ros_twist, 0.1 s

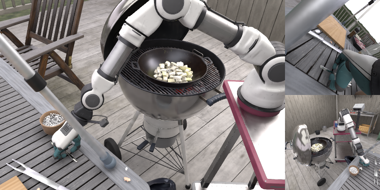R 968 87 742, 8 -11 -99, 71 70 -2, 9, tips 17 29 107, 18 62 108, 7 44 70, -10 41 62. Camera 738 741 1508, -2 -80 -60, -100 -1 5

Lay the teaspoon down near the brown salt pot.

twist: {linear: {x: 0.000, y: 0.000, z: 0.000}, angular: {x: 0.00, y: 0.00, z: 0.00}}
gripper: {position: 0.018}
thumb: {thumb_x: 0.000, thumb_y: 0.000, thumb_z: 0.000}
index: {index_x: 0.000, index_y: 0.000, index_z: 0.000}
middle: {middle_x: 0.000, middle_y: 0.000, middle_z: 0.015}
ring: {ring_x: 0.000, ring_y: 0.000, ring_z: 0.000}
